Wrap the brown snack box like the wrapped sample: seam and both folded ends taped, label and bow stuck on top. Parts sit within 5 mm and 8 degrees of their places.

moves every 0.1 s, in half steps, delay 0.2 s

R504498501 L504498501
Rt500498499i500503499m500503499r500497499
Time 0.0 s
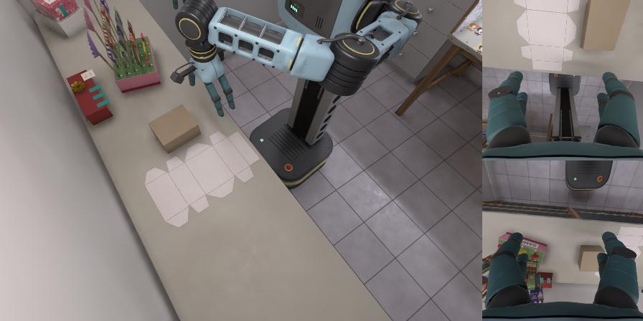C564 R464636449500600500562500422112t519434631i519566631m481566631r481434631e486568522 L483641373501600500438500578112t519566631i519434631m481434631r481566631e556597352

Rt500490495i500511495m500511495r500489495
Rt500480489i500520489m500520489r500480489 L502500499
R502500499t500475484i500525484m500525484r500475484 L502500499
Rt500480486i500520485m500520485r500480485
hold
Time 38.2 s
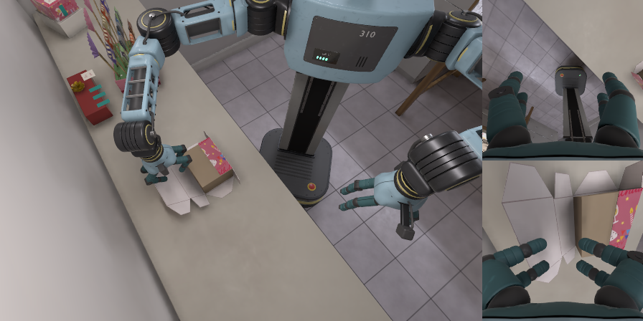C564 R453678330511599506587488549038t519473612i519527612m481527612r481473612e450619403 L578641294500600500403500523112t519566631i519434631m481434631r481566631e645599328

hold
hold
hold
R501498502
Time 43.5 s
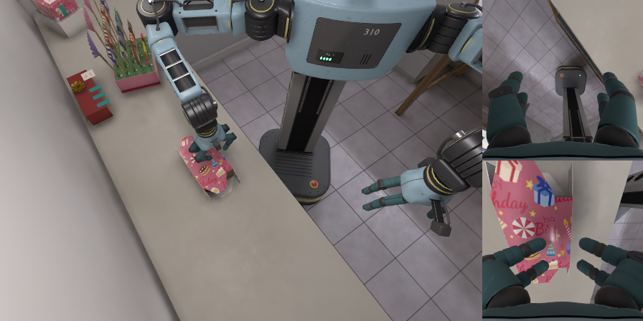C564 R481684352505600505583493556044t519470615i519530614m481530614r481470614e448617419 L588641295500600500401500515112t519566631i519434631m481434631r481566631e652599335

Rt500486503i500518503m500519503
Rt500493500i500509500r500491500
Rt500496500i500504500r500496500
hold
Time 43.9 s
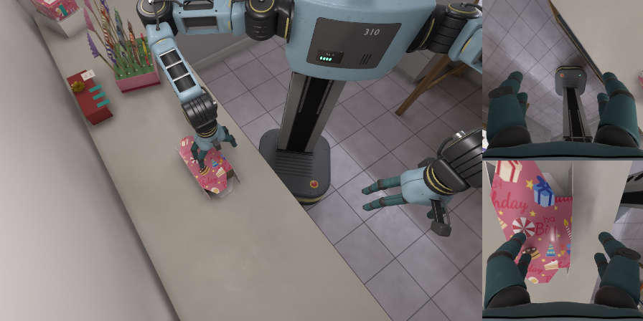C564 R481684352505600505583493556108t519438631i519562631m481563631r481438631e448617419 L588641295500600500401500515112t519566631i519434631m481434631r481566631e652599335

R497484503501500502500t500505500i500494500m500495500r500506500
R489458507503500505500t500505500i500494500r500506500
R473436513508500509500t500505500m500495500
R454430522511498512500i500498501m500498501r500502501
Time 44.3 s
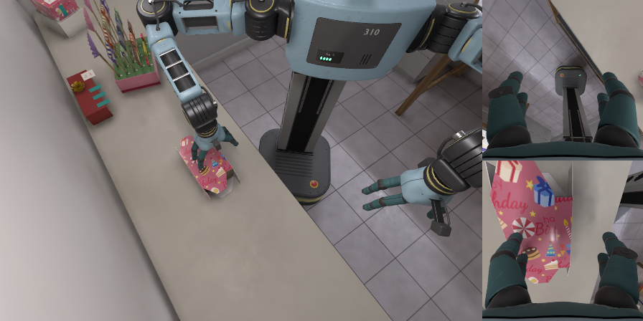C564 R481683352505600505583493556112t519435631i519565631m481565631r481435631e448617419 L588641295500600500401500515112t519566631i519434631m481434631r481566631e652599335

R431438527515498513500t500507501i500491502m500490502r500510502
R413450534517498513500t500503501i500495501m500495501r500506501
R394466541518500516500t500508502i500487502m500487502r500513502
R381480548520500518500t500497500i500503499m500503499r500496499
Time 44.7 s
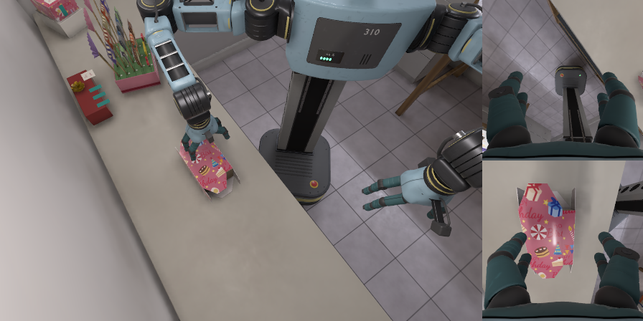C564 R474673354500600510583495556102t519441631i519559632m481560632r481441632e449616421 L588641295500600500401500515112t519566631i519434631m481434631r481566631e652599335

R369494553521500519500t500497499e502500530
R360506556521500521500m500507498e501502523
R353516558523498521500e502502521
R351524560522498523500e501500511
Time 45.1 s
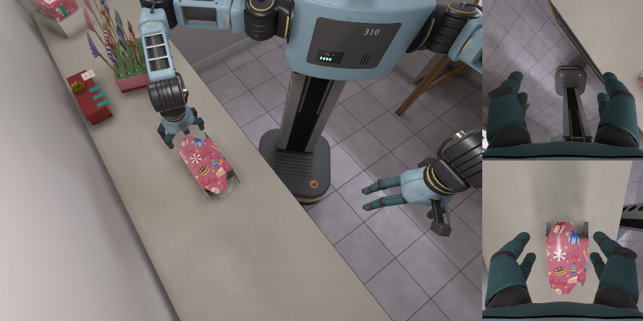C564 R458669360493598518583496556093t519444633i519553633m481553633r481447633e449615426 L588641295500600500401500515112t519566631i519434631m481434631r481566631e652599335

R348530561524498524500e501502504
R350536562524498524500
R355538559522498523500
R362540557520498523500
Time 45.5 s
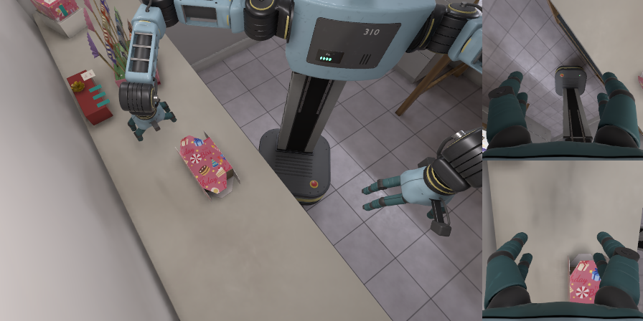C564 R431672371481593532583498556101t519441631i519558632m481559631r481441631e450615429 L588641295500600500401500515112t519566631i519434631m481434631r481566631e652599335

R371542555519498520500
R380542552519498520500
R390540548518498518500
R399538545516498517500
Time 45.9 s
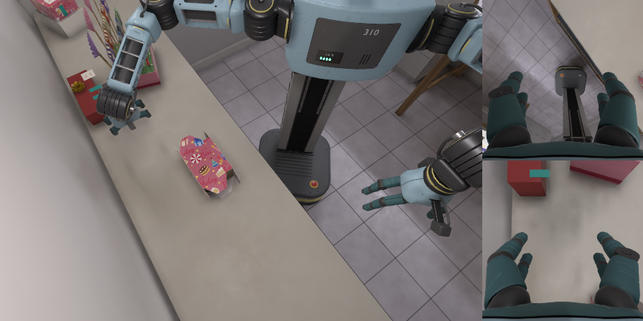C564 R408679380472586542583500556101t519441631i519558631m481559631r481441631e449616427 L588641295500600500401500515112t519566631i519434631m481434631r481566631e652599335

R406536541512498514500
R413534539509498513500
R431528534505498510500
R458516523
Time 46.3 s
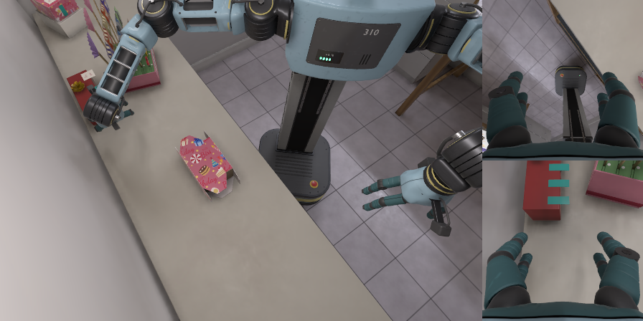C564 R390685387465579550583501556101t519441631i519558631m481559631r481441631e449618422 L588641295500600500401500515112t519566631i519434631m481434631r481566631e652599335

hold
R496500505501498502500
hold
hold
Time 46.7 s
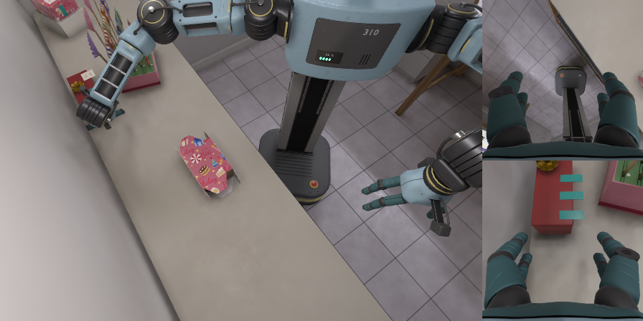C564 R381689391462577552583503556101t519441631i519558631m481559631r481441631e449620418 L588641295500600500401500515112t519566631i519434631m481434631r481566631e652599335

R483520507
R466538515
R463546520
R471540521500500500500
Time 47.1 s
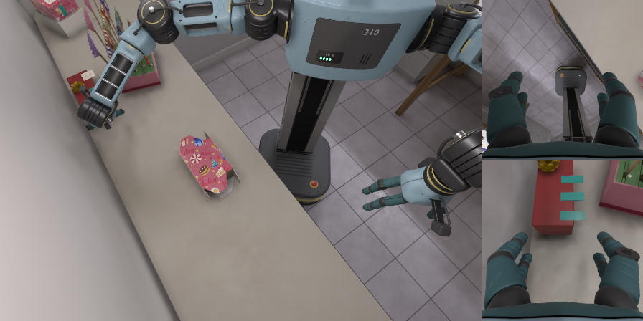C564 R381689392461576552582503557101t519441631i519558631m481559631r481441631e448620418 L588641295500600500401500515112t519566631i519434631m481434631r481566631e652599335

R482530520
R488524519
R492522519
R492520519
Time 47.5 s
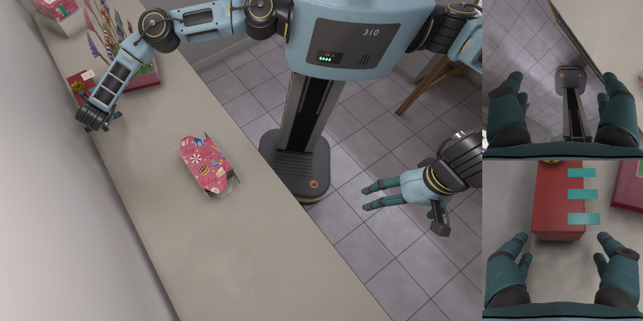C564 R375697395462576552582502557101t519441631i519558631m481559631r481441631e449624413 L588641295500600500401500515112t519566631i519434631m481434631r481566631e652599335

hold
R498506508
hold
hold
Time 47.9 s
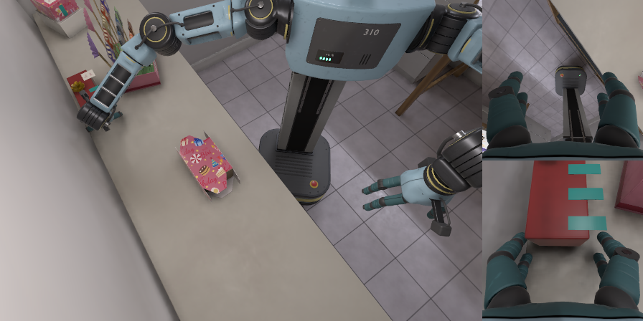C564 R373700397462576552582503557101t519441631i519558631m481559631r481441631e449625411 L588641295500600500401500515112t519566631i519434631m481434631r481566631e652599335

hold
Rt500511500i500489500m500488500r500511500
hold
Rt500511500i500489500m500488500r500511500
Rt500498500i500490500m500490500r500510500
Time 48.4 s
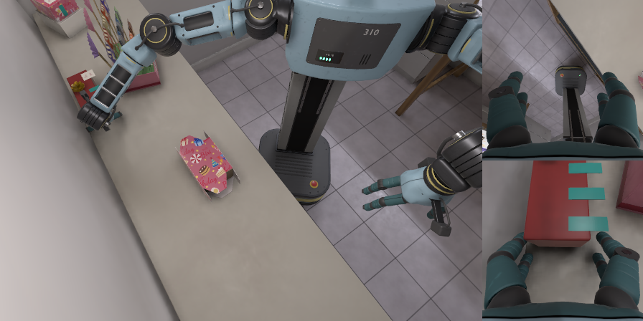C564 R373701397462576552582503557092t519446631i519554632m481554631r481445632e449626411 L588641295500600500401500515112t519566631i519434631m481434631r481566631e652599335

Rt500503500i500498500m500498500r500502500
Rt500508501i500492501m500492501r500508501
Rt500515500i500486500m500485500r500514500
Rt500515501i500484500m500484500r500516500
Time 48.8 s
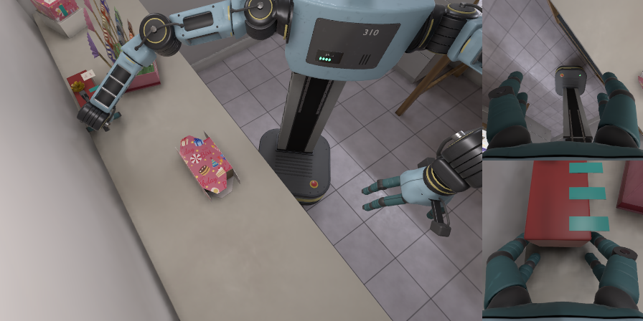C564 R373701397462576552582503557081t519448631i519545632m481545631r481455632e449626411 L588641295500600500401500515112t519566631i519434631m481434631r481566631e652599335

Rt500519500i500482498m500482498r500517498
Rt500519499i500481497r500513497
Rt500518500i500483498m500494499r500506499
Rt500513500i500489499m500504500r500496500
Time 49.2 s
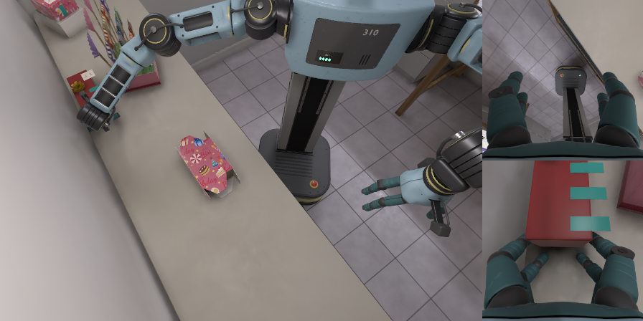C564 R373701397462576552582502557075t519451631i519541632m481528631r481471631e449626411 L588641295501600500401500515112t519566631i519434631m481434631r481566631e652599335

Rt500509500i500492499m500510501r500490501
Rt500507500i500494499m500512501r500488501
Rt500505501i500496500m500511501r500489501
Ri500497500m500509500r500491500
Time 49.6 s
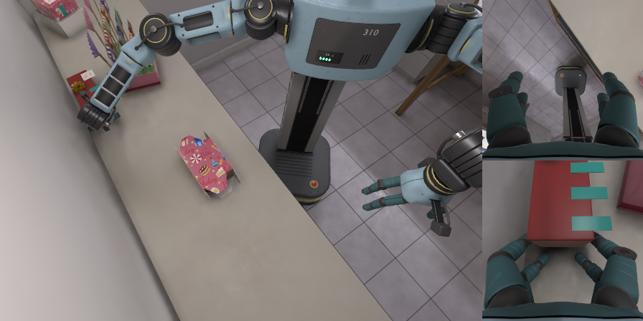C564 R373701397461576552582502557075t519452631i519544632m481528631r481471631e449626411 L588641295500600500401500515112t519566631i519434631m481434631r481566631e652599335

R506496502t500504500i500498500m500507500r500493500
R510496495t500506500i500491500m500499500r500501500
R515494486t500511500i500483499m500490499r500509500
R523494473t500515500i500476498m500483498r500517499
